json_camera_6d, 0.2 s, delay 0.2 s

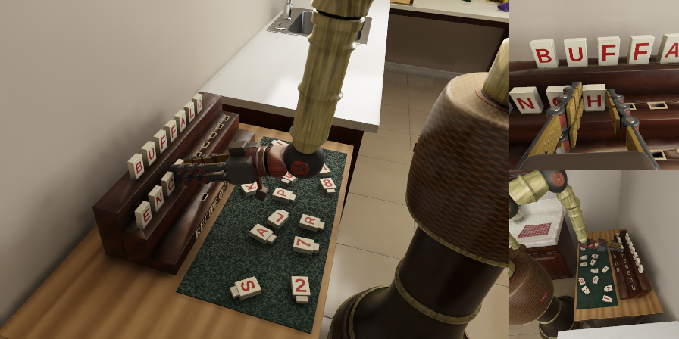R -156 -4 866, -92 6 40, 29 -56 77, 35. Camera 645, 5 -80 -60
{"arm": {"position": [-0.156, -0.004, 0.866], "rotation": [-0.271, -0.826, -0.494, 0.295, -0.560, 0.774], "gripper": 0.035}}

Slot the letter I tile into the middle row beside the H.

{"arm": {"position": [-0.148, -0.004, 0.862], "rotation": [-0.272, -0.826, -0.493, 0.295, -0.559, 0.775], "gripper": 0.048}}
